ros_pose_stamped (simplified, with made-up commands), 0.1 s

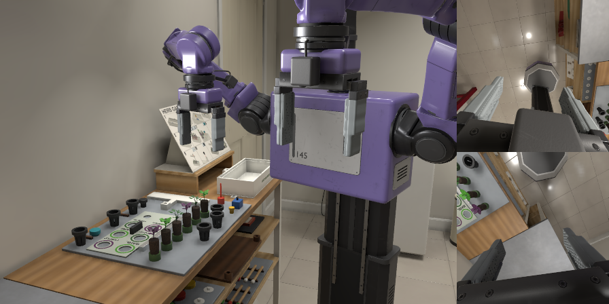R 391 -166 401, 0 0 -100, 0 100 0, 94. L 546 217 484, 0 0 -100, 0 -100 0, 94. Base. Camera 1056 506 613, -73 -64 -24, -66 75 -1
right_pose: {position: {x: 0.3908, y: -0.1661, z: 0.4012}, orientation: {x: -0.001, y: 1.000, z: 0.000, w: 0.000}}
right_gripper: {position: 0.0940}
left_pose: {position: {x: 0.5458, y: 0.2171, z: 0.4845}, orientation: {x: 1.000, y: 0.000, z: 0.000, w: 0.000}}
left_gripper: {position: 0.0940}
base: {forward: 0.0000, left: 0.0000, turn_left: 0.000}

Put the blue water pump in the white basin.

right_pose: {position: {x: 0.3901, y: -0.1666, z: 0.4011}, orientation: {x: -0.001, y: 1.000, z: 0.000, w: 0.001}}
left_pose: {position: {x: 0.5454, y: 0.2168, z: 0.4844}, orientation: {x: 1.000, y: 0.000, z: 0.001, w: 0.000}}
base: {forward: 0.0131, left: -0.0007, turn_left: -0.127}
